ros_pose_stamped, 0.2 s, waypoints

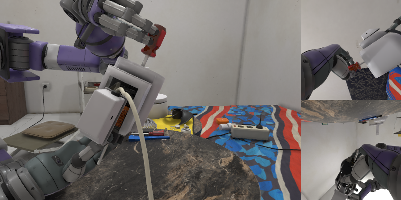R 701 108 239, 55 46 69, -41 88 -26, 75, tips 23 4 124, 20 95 125, 4 94 125, -13 93 122. L 731 164 395, 83 38 -41, -48 86 -17, 19, tips 13 -29 123, 23 -63 125, 6 -64 125, -10 -43 55. Camera 960 -124 375, -60 77 -23, 79 62 2
right_pose: {position: {x: 0.7012, y: 0.1079, z: 0.2391}, orientation: {x: -0.200, y: 0.336, z: 0.150, w: 0.908}}
right_gripper: {position: 0.0753}
right_thumb: {thumb_x: 0.0235, thumb_y: 0.0045, thumb_z: 0.1243}
right_index: {index_x: 0.0200, index_y: 0.0953, index_z: 0.1254}
right_middle: {middle_x: 0.0042, middle_y: 0.0943, middle_z: 0.1249}
right_ring: {ring_x: -0.0132, ring_y: 0.0930, ring_z: 0.1216}
left_pose: {position: {x: 0.7314, y: 0.1638, z: 0.3954}, orientation: {x: -0.254, y: 0.800, z: 0.066, w: 0.540}}
left_gripper: {position: 0.0190}
left_thumb: {thumb_x: 0.0133, thumb_y: -0.0295, thumb_z: 0.1234}
left_index: {index_x: 0.0231, index_y: -0.0632, index_z: 0.1248}
left_middle: {middle_x: 0.0059, middle_y: -0.0637, middle_z: 0.1246}
left_ring: {ring_x: -0.0101, ring_y: -0.0431, ring_z: 0.0553}

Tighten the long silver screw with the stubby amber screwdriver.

right_pose: {position: {x: 0.7017, y: 0.1088, z: 0.2428}, orientation: {x: -0.198, y: 0.335, z: 0.150, w: 0.909}}
right_gripper: {position: 0.0606}
right_thumb: {thumb_x: 0.0209, thumb_y: 0.0634, thumb_z: 0.1053}
right_index: {index_x: 0.0194, index_y: 0.0553, index_z: 0.1215}
right_middle: {middle_x: 0.0052, middle_y: 0.0745, middle_z: 0.1223}
right_ring: {ring_x: -0.0117, ring_y: 0.0852, ring_z: 0.1223}
left_pose: {position: {x: 0.7306, y: 0.1638, z: 0.3922}, orientation: {x: -0.180, y: 0.804, z: -0.021, w: 0.566}}
left_gripper: {position: 0.0042}
left_thumb: {thumb_x: 0.0179, thumb_y: -0.0448, thumb_z: 0.1196}
left_index: {index_x: 0.0220, index_y: -0.0537, index_z: 0.1217}
left_middle: {middle_x: 0.0063, middle_y: -0.0582, middle_z: 0.1222}
left_ring: {ring_x: -0.0101, ring_y: -0.0431, ring_z: 0.0552}
